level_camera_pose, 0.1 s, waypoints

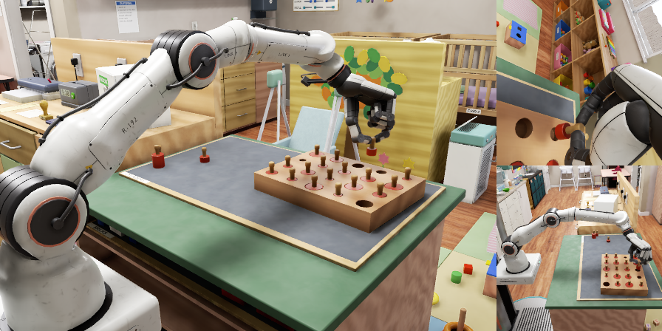R 325 359 1093, 17 94 -30, 94 -6 34, 2, tips 24 49 154, 26 80 156, 10 64 89, -14 60 80, -31 60 72. Base. Camera 494, -1 35 94, 100 3 0
R581590523517594470594494534002t500500500i500500500m500500500r500500500l500500500 B500500500

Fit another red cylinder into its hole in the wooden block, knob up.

R585592520516594469595493530000t501507497i501494497l501499502
